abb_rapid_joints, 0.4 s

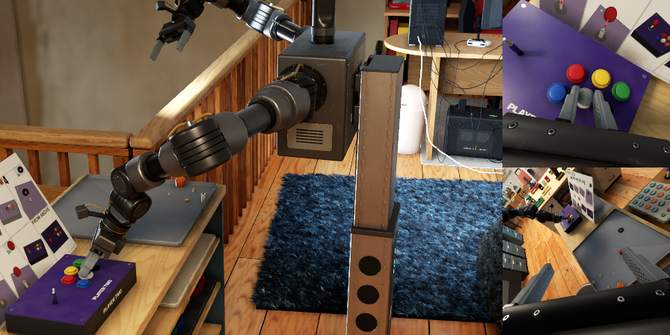R joints 98 47 -67 92 -67 36 -84, 570 -178 1298, 8 82 -57, 87 -33 -36, 110. L joints 93 77 -122 108 -35 -32 -52, 503 554 936, 53 19 -83, 33 -95 0, 23. Torso joints 818. Camera -295 1952 1784, 25 -90 -36, -96 -27 0
T_ROB_R: MoveAbsJ [97.8,46.9,-67.4,91.5,-67.0,36.0,-84.3], vmax, fine, tool0;
T_ROB_R: g_MoveTo 110.0;
T_ROB_L: MoveAbsJ [92.9,77.3,-122.4,108.0,-35.1,-31.9,-52.0], vmax, fine, tool0;
T_ROB_L: g_MoveTo 23.2;
Set_torso [818.0];

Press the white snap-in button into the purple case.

T_ROB_R: MoveAbsJ [97.7,46.9,-67.4,91.6,-67.0,35.9,-84.3], vmax, fine, tool0;
T_ROB_L: MoveAbsJ [93.1,77.3,-122.2,107.9,-35.5,-31.7,-51.8], vmax, fine, tool0;
T_ROB_L: g_MoveTo 38.2;
